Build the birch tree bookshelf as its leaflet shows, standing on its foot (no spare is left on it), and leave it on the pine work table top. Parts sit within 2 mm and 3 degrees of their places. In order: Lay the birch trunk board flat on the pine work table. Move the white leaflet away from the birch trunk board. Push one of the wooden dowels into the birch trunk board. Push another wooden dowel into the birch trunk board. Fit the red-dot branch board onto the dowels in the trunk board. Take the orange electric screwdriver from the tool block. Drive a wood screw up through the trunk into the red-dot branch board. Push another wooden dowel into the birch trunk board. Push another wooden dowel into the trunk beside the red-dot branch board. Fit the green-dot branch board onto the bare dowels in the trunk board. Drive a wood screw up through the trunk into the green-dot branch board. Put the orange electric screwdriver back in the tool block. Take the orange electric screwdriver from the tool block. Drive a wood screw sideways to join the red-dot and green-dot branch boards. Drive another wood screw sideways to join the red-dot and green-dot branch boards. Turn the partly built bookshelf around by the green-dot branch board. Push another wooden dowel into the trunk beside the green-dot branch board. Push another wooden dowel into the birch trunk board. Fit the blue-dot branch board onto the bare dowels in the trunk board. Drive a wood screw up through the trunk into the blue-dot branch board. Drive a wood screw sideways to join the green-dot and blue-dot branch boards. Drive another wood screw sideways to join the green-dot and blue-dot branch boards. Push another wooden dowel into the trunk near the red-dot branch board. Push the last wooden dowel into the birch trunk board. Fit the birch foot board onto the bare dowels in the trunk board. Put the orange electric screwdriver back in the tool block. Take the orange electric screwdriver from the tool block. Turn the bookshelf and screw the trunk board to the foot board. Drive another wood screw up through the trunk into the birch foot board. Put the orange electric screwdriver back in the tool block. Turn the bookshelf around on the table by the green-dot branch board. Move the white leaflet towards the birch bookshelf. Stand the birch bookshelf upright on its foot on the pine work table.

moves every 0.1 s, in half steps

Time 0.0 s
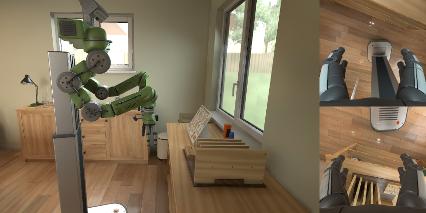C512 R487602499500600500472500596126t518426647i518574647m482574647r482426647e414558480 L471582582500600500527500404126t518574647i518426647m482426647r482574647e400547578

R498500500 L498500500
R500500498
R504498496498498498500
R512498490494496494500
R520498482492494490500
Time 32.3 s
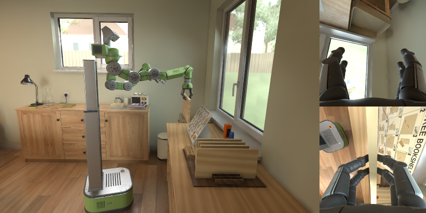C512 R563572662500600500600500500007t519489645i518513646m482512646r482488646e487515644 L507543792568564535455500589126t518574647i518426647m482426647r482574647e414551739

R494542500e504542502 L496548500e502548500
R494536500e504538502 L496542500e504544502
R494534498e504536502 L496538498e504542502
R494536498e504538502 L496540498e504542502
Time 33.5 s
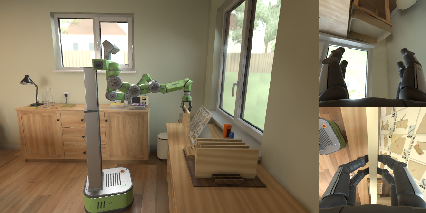C512 R563600662500600500600500500007t519489645i518513646m482512646r482488646e487543644 L507570792568564535455500589126t518574647i518426647m482426647r482574647e413579739

R494532498e504534500 L498538498e504540502
R494528500e504532502 L498534498e506536502
R494518500e504524502 L496522500e508530504
Re504510502 L496510500e506516504
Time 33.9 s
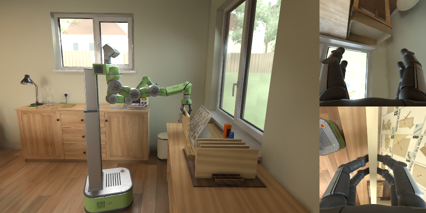C512 R563606663500600500600500500007t519489645i518513646m482512646r482488646e487550644 L507576792568564535455500589126t518574647i518426647m482426647r482574647e414586740

hold
R494492498
hold
hold
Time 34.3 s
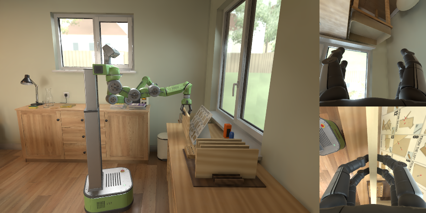C512 R563606662500600500600500500007t519489645i518513646m482512646r482488646e487551644 L507576792568564535455500589126t518574647i518426647m482426647r482574647e414587740

R496496494i500452460r500546463
R498496490
R498498488
R500498492
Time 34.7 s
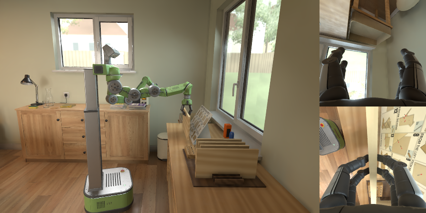C512 R564607661500600500600500500007t519489645i518512646m482512646r482488646e488551643 L507577792568564535455500589126t518574647i518426647m482426647r482574647e414587740

R502500496
R502500498500502500500
hold
R496494500
